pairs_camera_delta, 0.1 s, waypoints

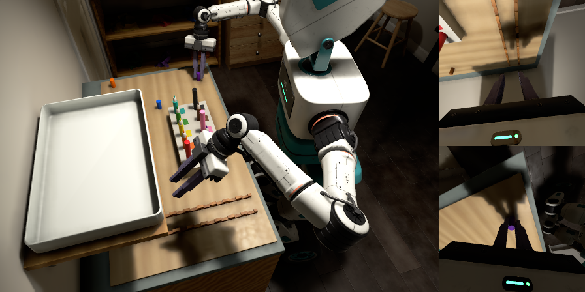R -95 -324 1425, -9 85 51, 97 20 -16, 18. L -116 110 852, -66 60 45, 26 74 -62, 39. Base. Camera 929, 0 -64 -77

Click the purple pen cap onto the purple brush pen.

R: position x=+1 y=-12 z=-21 rotation rx=-0.6 ry=-0.1 rz=+0.2 grip=-18 | L: position x=+0 y=+0 z=+0
